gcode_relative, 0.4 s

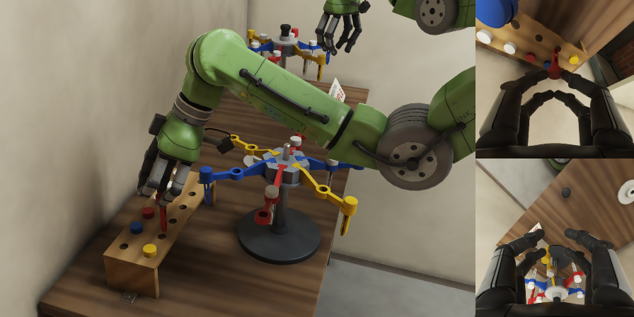R 386 -455 235, 0 0 -100, 67 75 0, 29, tips 18 -23 146, 18 23 146, -18 23 146, -18 -23 147. L 594 221 170, 37 20 -91, -48 87 0, 18, tips 19 16 146, 18 -17 147, -18 -8 144, -18 6 144. Base. Camera 272 814 647, 24 -82 -52, -95 -30 3

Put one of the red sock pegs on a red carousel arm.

T1 G91 G1 X-0.1 Y0.4 Z0.2 A0.0 B0.0 C0.0 S29.3
T2 G91 G1 X-25.4 Y-96.7 Z80.7 A0.0 B0.0 C0.0 S1.9
T2 M100 (thumb) 0.0 -5.0 -3.1
T2 M100 (index) 0.0 7.5 -4.9
T2 M100 (middle) 0.0 7.7 -4.6
T2 M100 (ring) 0.0 -7.6 -4.5
